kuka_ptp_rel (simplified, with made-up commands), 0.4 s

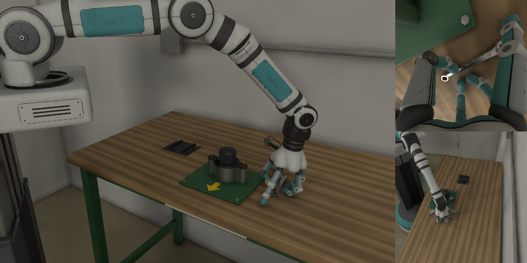R joints 10 78 59 6 51 29, 687 -89 5, -11 10 -99, 73 -67 -14, 23, tips 0 -21 131, 102 -33 138, 11 15 132, -11 16 132, -100 -32 139. Torso joints 866. Base. Camera 159 -820 546, 31 88 -37, 94 -34 -1

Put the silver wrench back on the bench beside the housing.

PTP_REL {A1 -0.48, A2 -1.19, A3 2.65, A4 0.20, A5 -1.49, A6 0.24}
GRIP(33.3)
SET_index({index_x 2.2, index_y -0.5, index_z -2.0})
SET_middle({middle_x 0.6, middle_y 1.1, middle_z 0.2})
SET_little({little_x -6.2, little_y -1.9, little_z -4.8})
